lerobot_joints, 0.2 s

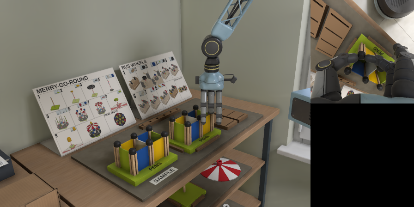R joints 6 46 30 114 -44 31 -92, 626 178 126, 1 0 -100, -84 54 -1, 17, tips 0 -23 158, 30 95 177, 0 17 160, -30 95 176. Torso joints 619. Camera -377 849 627, 86 -36 -36, -40 -91 -5
{"j1.pos": 6.4, "j2.pos": 45.8, "j3.pos": 30.1, "j4.pos": 114.4, "j5.pos": -44.5, "j6.pos": 31.4, "j7.pos": -91.8, "grip.pos": 11, "thumb_x.pos": 0.0, "thumb_y.pos": -23.2, "thumb_z.pos": 158.2, "index_x.pos": 30.3, "index_y.pos": 95.0, "index_z.pos": 176.6, "middle_x.pos": 0.0, "middle_y.pos": 17.1, "middle_z.pos": 159.9, "ring_x.pos": -30.3, "ring_y.pos": 94.5, "ring_z.pos": 176.4, "t1.pos": 619.0}

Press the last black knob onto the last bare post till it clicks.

{"j1.pos": 6.5, "j2.pos": 46.0, "j3.pos": 30.1, "j4.pos": 114.3, "j5.pos": -44.5, "j6.pos": 31.4, "j7.pos": -91.9, "grip.pos": 13, "thumb_x.pos": 0.0, "thumb_y.pos": -25.0, "thumb_z.pos": 158.2, "index_x.pos": 30.3, "index_y.pos": 94.9, "index_z.pos": 176.7, "middle_x.pos": 0.0, "middle_y.pos": 19.1, "middle_z.pos": 160.8, "ring_x.pos": -30.3, "ring_y.pos": 94.1, "ring_z.pos": 176.5, "t1.pos": 619.0}
